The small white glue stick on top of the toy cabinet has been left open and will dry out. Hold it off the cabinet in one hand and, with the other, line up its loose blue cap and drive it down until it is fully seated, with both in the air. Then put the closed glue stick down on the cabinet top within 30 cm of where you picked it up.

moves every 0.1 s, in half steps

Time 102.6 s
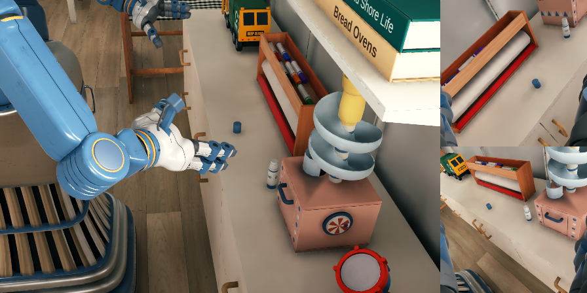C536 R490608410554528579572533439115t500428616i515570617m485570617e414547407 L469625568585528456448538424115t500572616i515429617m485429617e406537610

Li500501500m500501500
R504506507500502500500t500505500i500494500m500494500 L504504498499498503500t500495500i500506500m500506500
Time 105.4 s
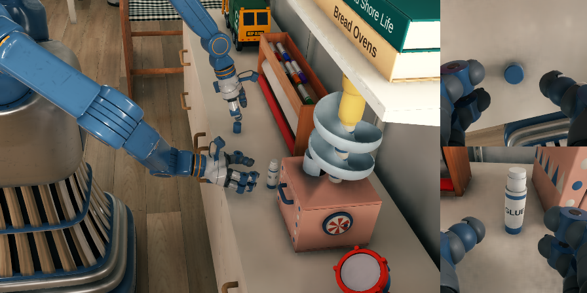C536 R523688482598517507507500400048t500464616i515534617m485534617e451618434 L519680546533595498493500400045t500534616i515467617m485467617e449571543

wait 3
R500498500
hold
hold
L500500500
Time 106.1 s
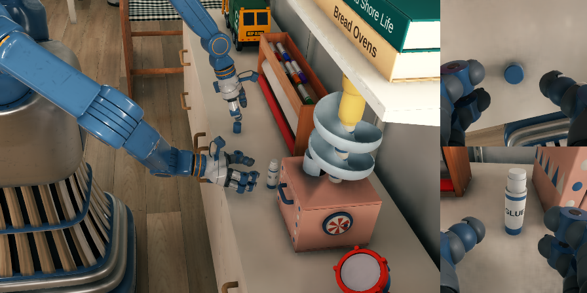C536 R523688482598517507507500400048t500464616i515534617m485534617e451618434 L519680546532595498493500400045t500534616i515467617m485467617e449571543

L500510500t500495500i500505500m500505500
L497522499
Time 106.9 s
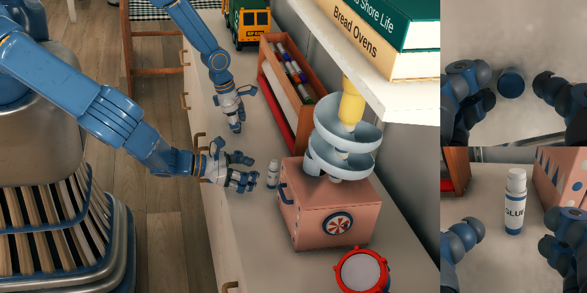C536 R523688482598517507507500400048t500464616i515534617m485534617e451618434 L519692546532595498493500400033t500528616i515472617m485472617e451582543

L498514501t500500501i500501500m500501500
Lt500498500i500501500m500501500
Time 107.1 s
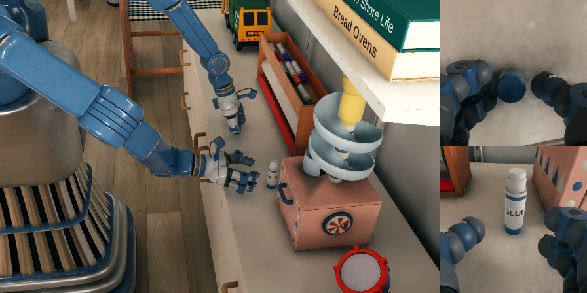C536 R523688482598517507507500400048t500464616i515534617m485534617e451618434 L519694546532595498494500400031t500527615i515473617m485473617e451583543

Lt500496499i500503499m500503499
L499498498t500501500i500500501m500500501
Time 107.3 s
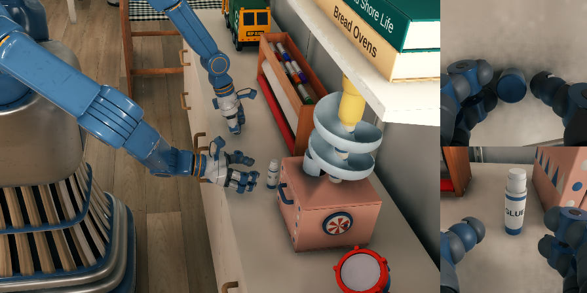C536 R523688482598517507507500400048t500464616i515534617m485534617e451618434 L519694546532595498494500400030t500526616i515474617m485474617e451583543

hold
hold
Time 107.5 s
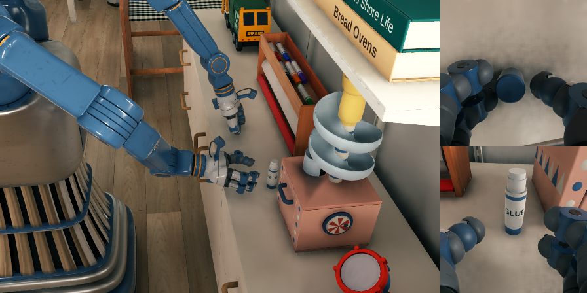C536 R523688482598517507507500400048t500464616i515534617m485534617e451618434 L519694546532595498494500400030t500526615i515474617m485474617e451583543

Rt500506500i500495500m500495500 L500500500t500497501i500504500m500504500
Li500505500m500505500
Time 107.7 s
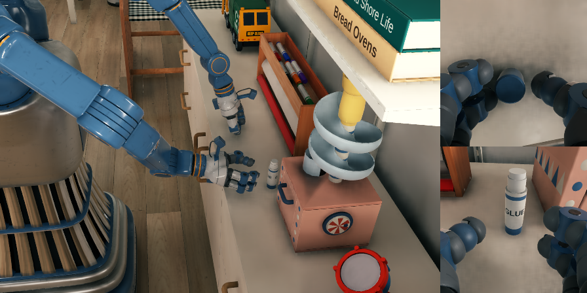C536 R523688482598517507507500400045t500466616i515533617m485533617e451618434 L519694546532595498494500400029t500526616i515475618m485475618e451583543

Li500506500m500506500
Rt500503499 Lt500495500i500506500m500506500
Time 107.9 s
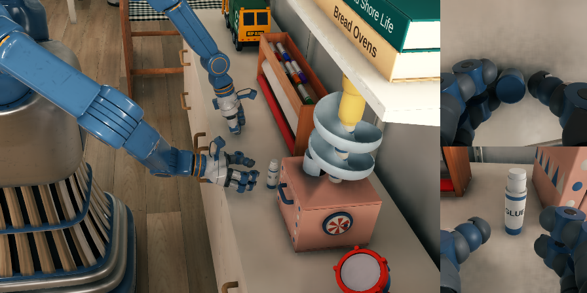C536 R523688482598517507507500400039t500469616i515530617m485530617e451618434 L519694546532595498494500400023t500524616i515478618m485478618e451583543

Rt500507497i500494498m500494498 Lt500494500i500506500m500506500
Rt500501500i500499500m500499500 Lt500494500i500506500m500506500
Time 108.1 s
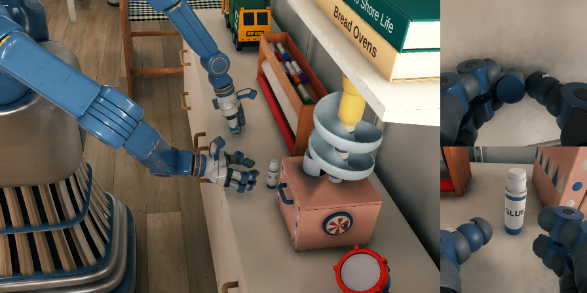C536 R523688482598517507507500400036t500470615i515529617m485529617e451618434 L519694546532595498494500400019t500521616i515480618m485480618e451583543

Lt500494500i500506500m500506500
Lt500499499i500502499m500502499
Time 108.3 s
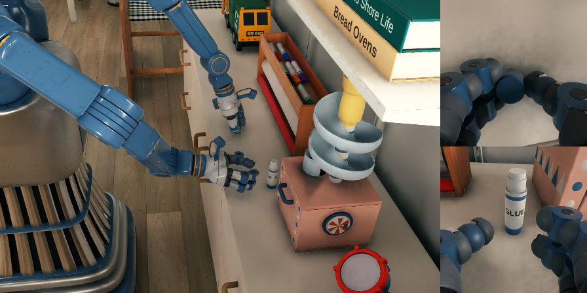C536 R523688482598517507507500400035t500471616i515528617m485528617e451618434 L519694546532595498494500400014t500519617i515482619m485482619e451583543

Lt500496498i500503498m500503498
Lt500494495i500505496m501505496
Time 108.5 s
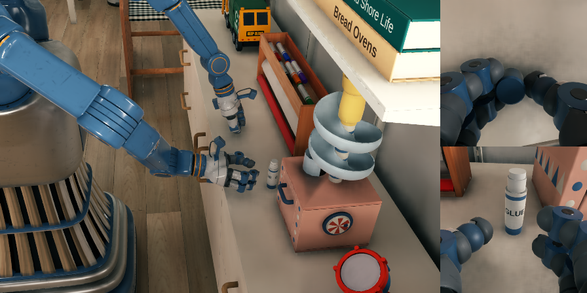C536 R523688482598517507507500400036t500471616i515528617m485528617e451618434 L519694546532595498494500400014t500519616i515483618m484482618e451583543

Lt500492495i500506496m501507496
hold
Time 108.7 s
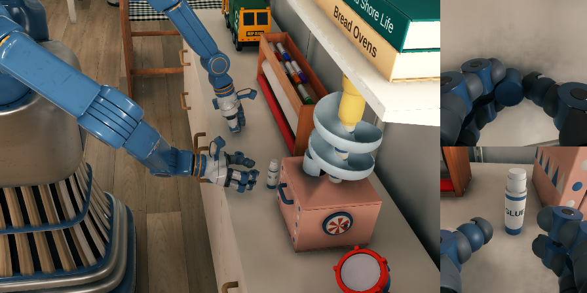C536 R523688482598517507507500400036t500470616i515528617m485528617e451618434 L519694546532595498494500400012t500517615i516484616m484483617e451583543

Li499504498
Lt500494497
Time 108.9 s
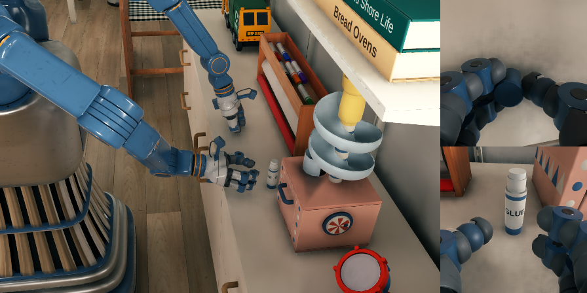C536 R523688482598517507507500400036t500470616i515528617m485528617e451618434 L519694546532595498494500400011t500517615i516484616m484483617e451583543

L500490500m502507497
L500478500
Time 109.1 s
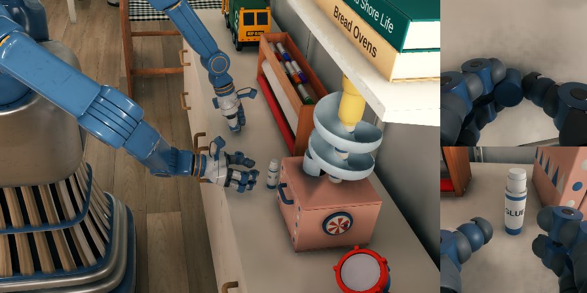C536 R523688482598517507507500400036t500470616i515528617m485528617e451618434 L519693546532595498494500400011t500517615i516484616m484483617e451583543

L500460500
L500440500
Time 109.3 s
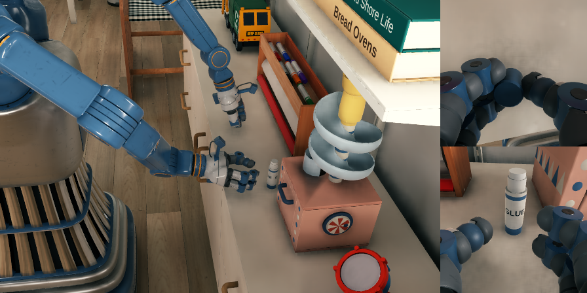C536 R523688482598517507507500400036t500470616i515528617m485528617e451618434 L519688546532595498494500400011t500517615i516484616m484483618e451579543

L499426498i498504498m503508496
L498420496
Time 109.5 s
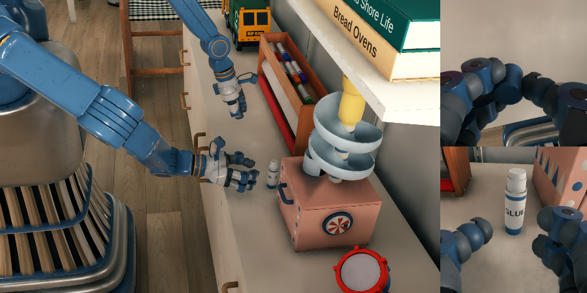C536 R523688482598517507507500400036t500470616i515528617m485528617e451618434 L519679546533595498494500400010t500517615i517484616m483484617e449572542

L501420488500504500500
L504426471502508499500
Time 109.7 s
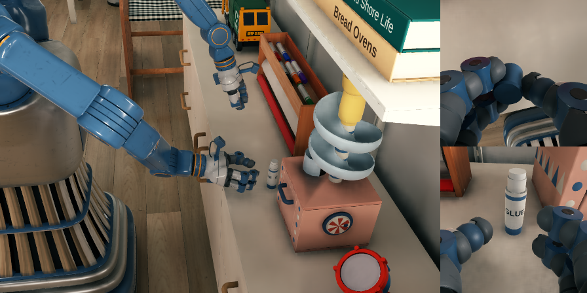C536 R523688482598517507507500400036t500470616i515528617m485528617e451618434 L519670544533594497491500400010t500517615i517484616m483485617e447565541

R505500502 L507438454502510499500t500496498i495503499m504504498
R516502501 L510450437502514499500t500497499m505503498
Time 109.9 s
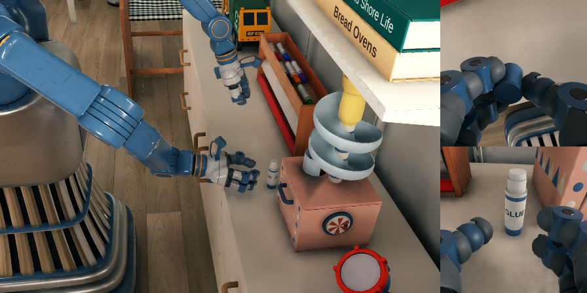C536 R524688482598517507507500400036t500470616i515528617m485528617e451618434 L520664538533594496487501401010t500517615i517484617m483485617e445561538

R528506502 L511460430501518497500
R540510500501500502500 L509466427501518497500
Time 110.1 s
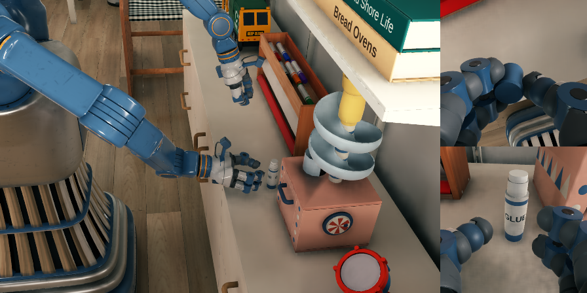C536 R528689482598517507507500400036t500470616i515528617m485528617e452618436 L521660530534594494480501402011t500518615i516483617m484484617e443559534

R543510501 L511468426501518497500
R537506502 L511472430503516496500
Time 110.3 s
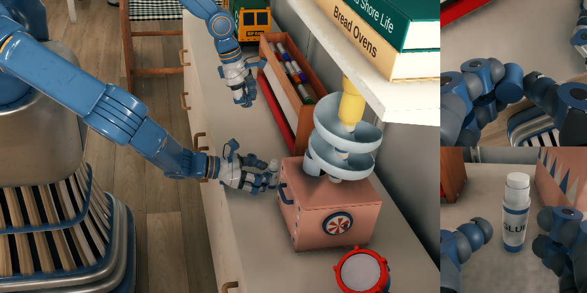C536 R533690482598517507507500400036t500470616i515529617m485529617e453619438 L522656522534594493473502404012t500518615i516483617m485484617e442559530

R530504501 L510476442501514497500
R525504501 L506480457500510500500
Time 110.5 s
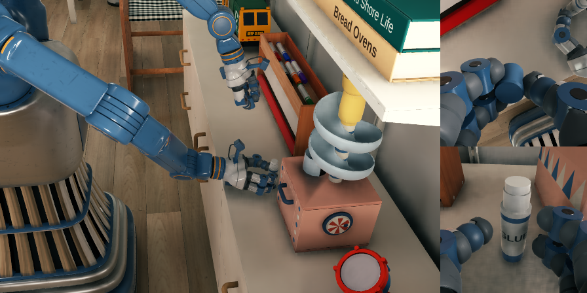C536 R536691482598517507507500400036t500470616i515529617m485529617e453620440 L523654516535593492469503405012t500518615i516483617m485484617e441559527

R517502503 L503488474500506500500
R507500501
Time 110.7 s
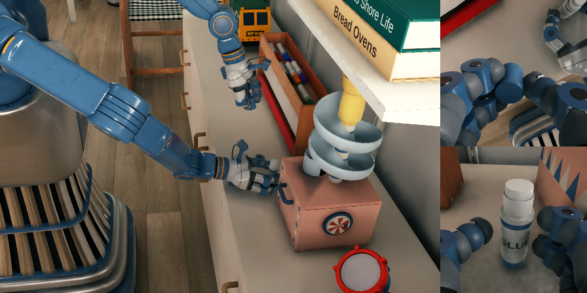C536 R538691482598518507507500400036t500470616i515529617m485529617e454620442 L523653514534593491467503406012t500518615i516483617m485484617e440560526

L499498498
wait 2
Rt500505500i500495500m500495500
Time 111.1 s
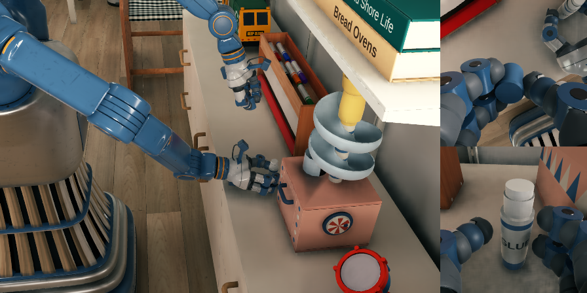C536 R538691482598518507507500400036t500470616i515529617m485529617e454621442 L523653513534593491467503406012t500518615i516483617m485484617e440560526

hold
Rt500505500
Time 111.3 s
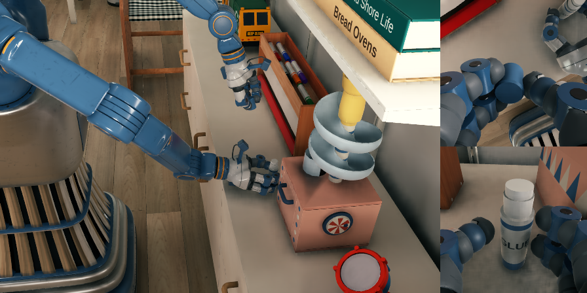C536 R538691482598518507507500400033t500472616i515527617m485527617e454621442 L523653514534593491467503406012t500518615i516483617m485484617e440560526

Rt500505500i500495500m500495500
Rt500505500i500495500m500495500
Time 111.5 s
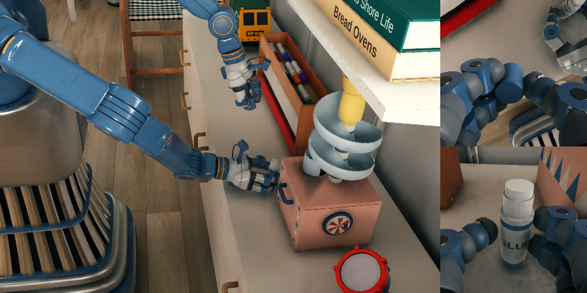C536 R538691482598518507507500400026t500475616i515524617m485524617e454621442 L523653514534593491467503406012t500518615i516483617m485484617e440560526

Rt500505500i500495500m500495500
Ri500495500m500495500
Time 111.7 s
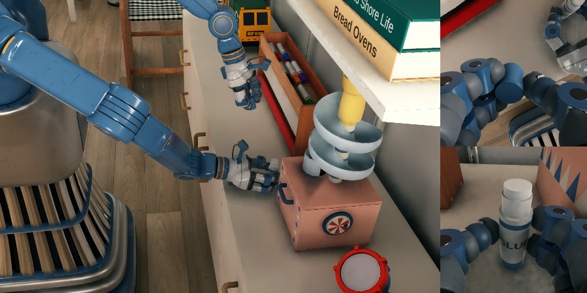C536 R538691482598518507507500400022t500478617i515522618m485522618e454621442 L523653514534593491467503406012t500518615i516483617m485484617e440560526

Rt500505497i500496498m500496498 Lt500495498i495504498m504503499
Rt500514492i500489494m500489494
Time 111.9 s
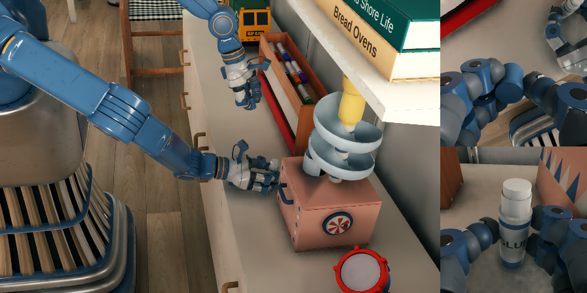C536 R538691482598518507507500400021t500478616i515521618m485521618e454621442 L523653514534593491467503406012t500518616i515483617m485484617e440560526

Rt500522485i500483489m500482489
Rt500523483i500481488m500480488
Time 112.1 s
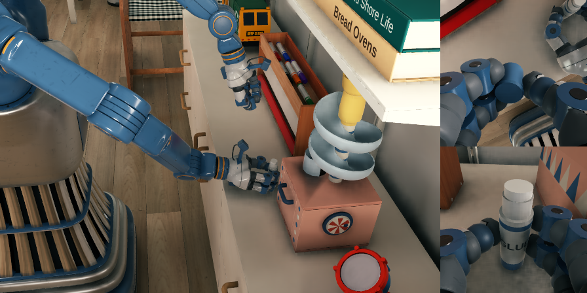C536 R538691482598518507507500400018t500480615i515520617m485521617e454621442 L523653514534593491467503406012t500518616i515483617m485484617e440560526

Rt500522484m500480488
R500492500t500521485
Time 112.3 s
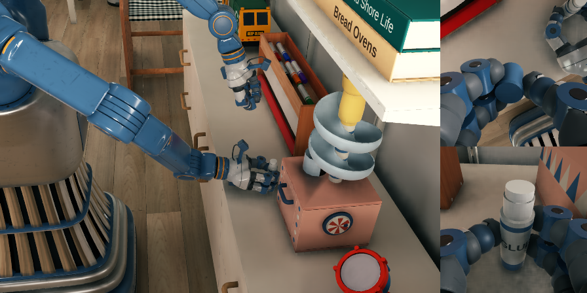C536 R538691482598518507507500400018t500481614i515520617m485521617e454621442 L523653514534593491467503406012t500518616i515483617m485484617e440560526

R500478500
R498464505499498498500
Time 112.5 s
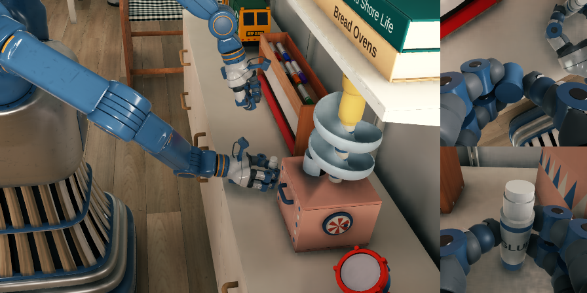C536 R538688483598518507507500400018t500480614i515520617m485521617e454619441 L523653514534593491467503406012t500518616i515483617m485484617e440560526

R492454515498492496500
R488460526497486495500
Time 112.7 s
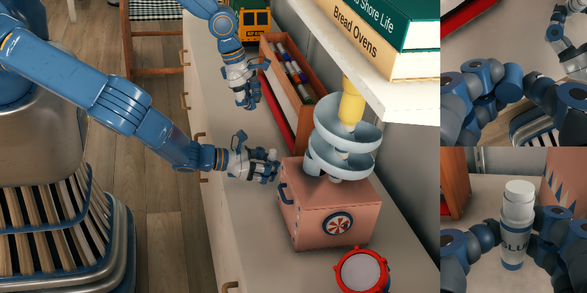C536 R537683485598516511511499401018t500480614i515520617m485521617e455615439 L523653514534593491467503406012t500518616i515483617m485484617e440560526

R485476534497484495500
R484488539497482495500e503500501 L499500498503500501500
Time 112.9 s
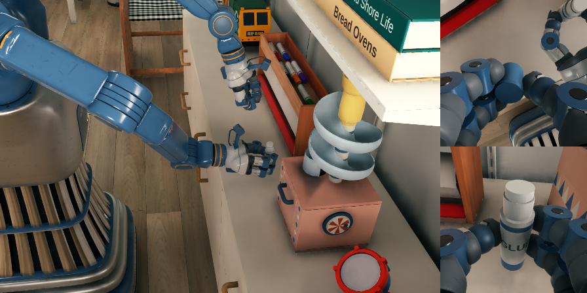C536 R535681489598514517517498402018t500480614i515520617m485521617e455613439 L523653514534593491467503406012t500518616i515483617m485484617e440560526

R484492541498480492500e501502502 L501502497504500505500
R484492539498480492500e499504503 L502502495505500506500
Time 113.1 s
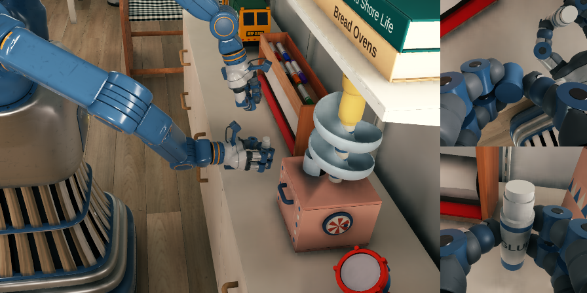C536 R533680493596511524525497403018t500480614i515520617m485521617e455613439 L524653513532594493467504406012t500518616i515483617m485484617e440561525

R483492542496480493500e500502504 L502500495506500508500
R482494540496480493500e504500509 L501502493506500508500
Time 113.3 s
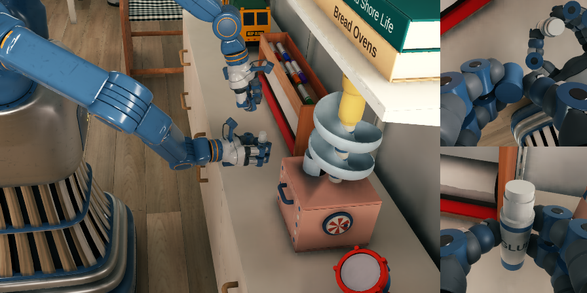C536 R531680498595509531532494405018t500480614i515520617m485521617e455613440 L524653512529596495467506406012t500518616i515483617m485484617e441563524

R484494539496480493500 L501504493506498508500
R485492538498480492500 L501504493504498509500
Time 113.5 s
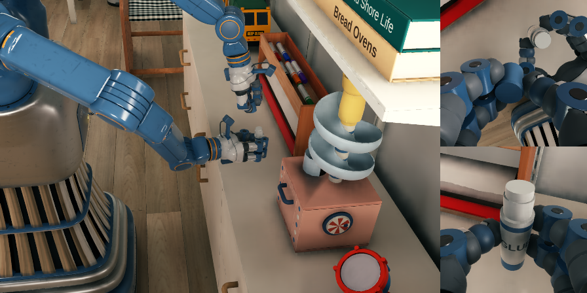C536 R530679502592507538539492408018t500480614i515520617m485521617e456613441 L524654512526596498468507406012t500518616i515483617m485484617e441566522

R484492539498480492500 L501504493504500509500
R484494537497482495500 L502508495506500508500
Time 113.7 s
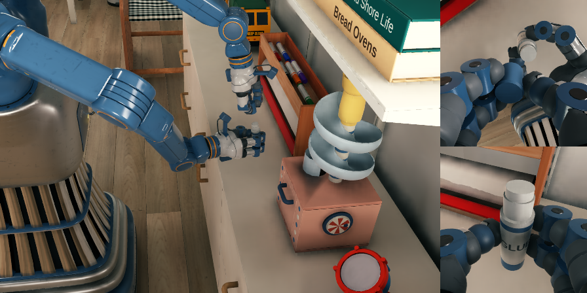C536 R528678507589505545545491411018t500480614i515520617m485521617e457613442 L524655511523597500467507406012t500518616i515483617m485484617e442569522

R489496528497486495500 L502508495505500506500
R493496517498492496500 L503512496504498505500
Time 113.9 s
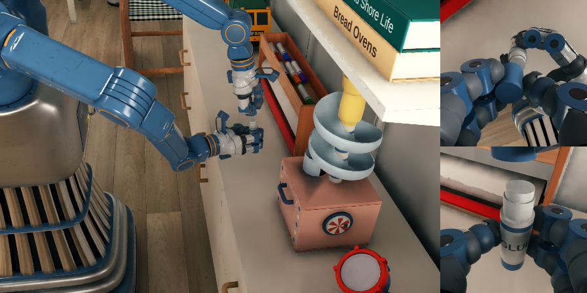C536 R527678509587504549549489414018t500480614i515520617m485521617e457613443 L525656510521598501467508406012t500518616i515483617m485484617e443572522

L504514498
R498498501500498500500 L502512499501500502500
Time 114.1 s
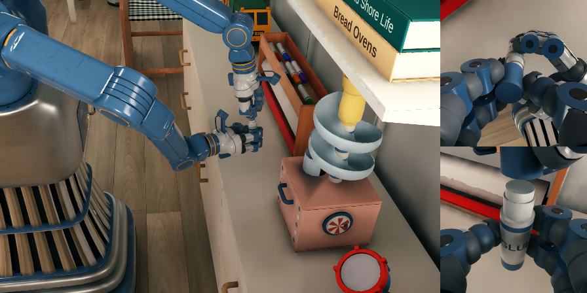C536 R527678510587504550550489414018t500480614i515520617m485521617e457613444 L525658510520598502468509406012t500518616i515483617m485484617e443575522

Rt500520487i500480488m500479487
hold
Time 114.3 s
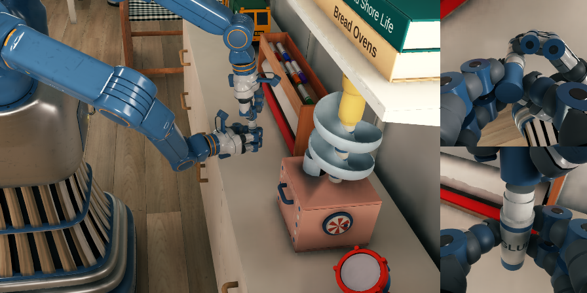C536 R527678510586504550550489414018t500480615i515520617m485521617e457612444 L525658510519598503468509406012t500518616i515483617m485484617e444576522

hold
hold
L497502499
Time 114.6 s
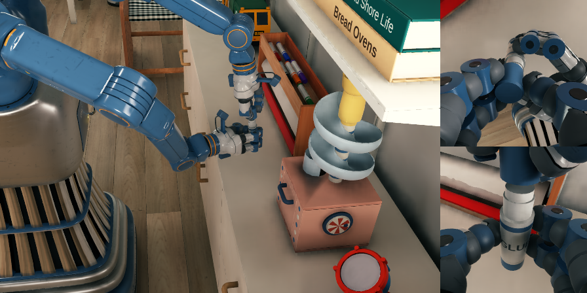C536 R527678510586504550550489414018t500480615i515520617m485521617e457612443 L525658510519598502468509406012t500518616i515483617m485484617e444576522

L494504496
hold
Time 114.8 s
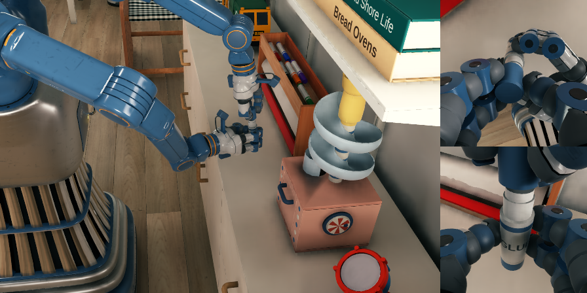C536 R527678510586504550550489414018t500480615i515520617m485521617e457612443 L524659510519598502468509406012t500518616i515483617m485484617e443576522

L499502498
L500504500
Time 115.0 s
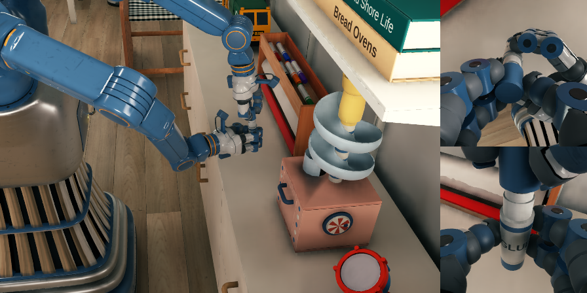C536 R527678510586504550550489414018t500480615i515520617m485521617e457612443 L524659510519598502468509406012t500518616i515483617m485484617e443576521

L500504500
L502504499
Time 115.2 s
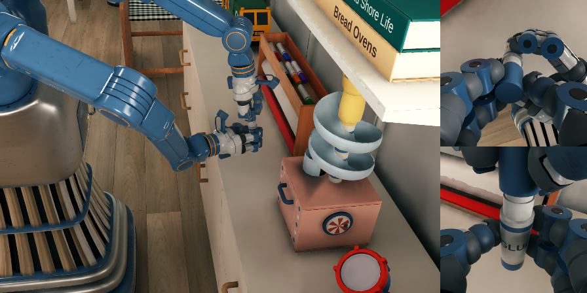C536 R527678510586504550550489414018t500480615i515520617m485521617e457612443 L524659510519598502468509406012t500518616i515483617m485484617e443577521

L500506500
hold
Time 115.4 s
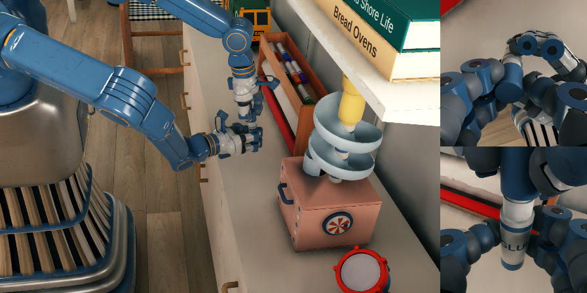C536 R527678510586504550550489414018t500480615i515520617m485521617e457612443 L525660509519598502467509406012t500518616i515483617m485484617e444577522

L500502500
L500500500
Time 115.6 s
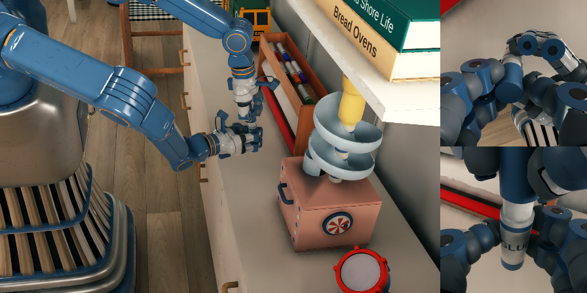C536 R527678510586504550550489414018t500480615i515520617m485521617e457612443 L525660509519598502467509406012t500518616i515483617m485484617e444578522

hold
hold
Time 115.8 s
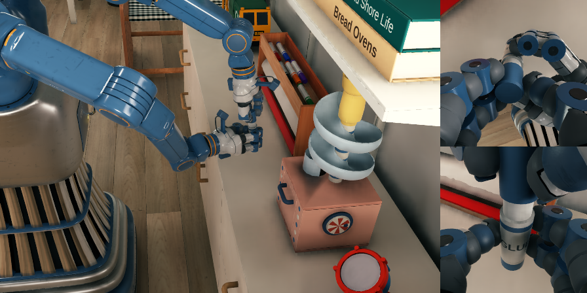C536 R527678510586504550550489414018t500480615i515520617m485521617e457612443 L525660510519598502467509406012t500518616i515483617m485484617e444578522

hold
L500506500502500499500t500493497i495506497m504505498
L502512499t500493496i495507496m504505497
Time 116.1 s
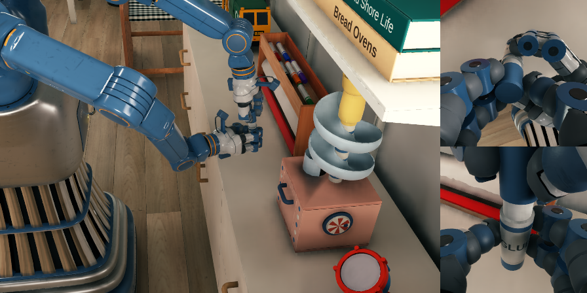C536 R527678510586504550550489414018t500480615i515520617m485521617e457612443 L525661510520598503467509406012t500518616i515483617m485484617e444578521

L502514499502500499500
L502512499
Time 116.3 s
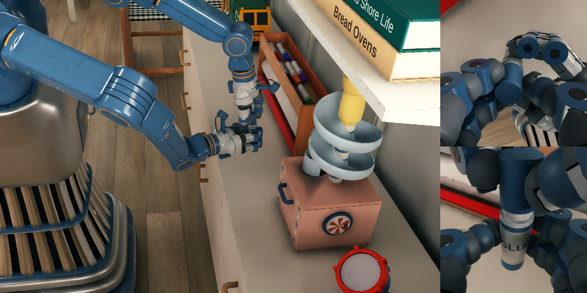C536 R527678510586504550550489414018t500480615i515520617m485521617e457612443 L525663509520598504467510406011t500517615i515483617m485484617e444580521

L502514499
L502514499503498501500
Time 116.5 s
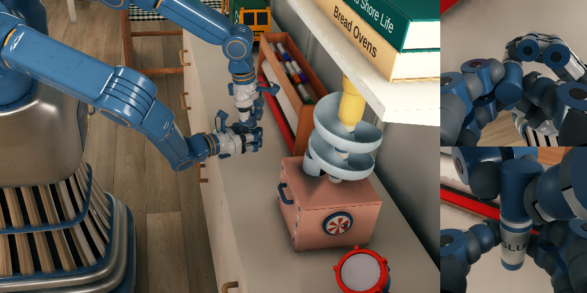C536 R527678510586504550550489414018t500480615i515520617m485521617e457612443 L525664509520598504468510406011t500517615i515483617m485484617e444582522

L504514498t500493496
L502518499501500502500t500492495i495508496m504506497
